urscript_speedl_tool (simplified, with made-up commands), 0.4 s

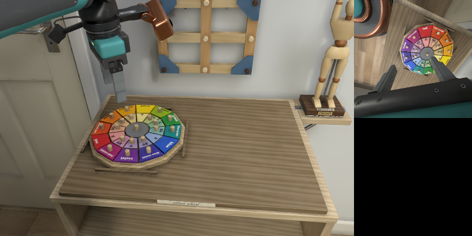R -151 317 545, 0 100 1, -47 -1 88, 80. Camera 541, -2 60 80, 100 4 0

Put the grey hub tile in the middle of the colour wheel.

speedl(in_tool([0.000, 0.000, 0.000, 0.00, 0.00, 0.00]), a=5)
rq_move(71)
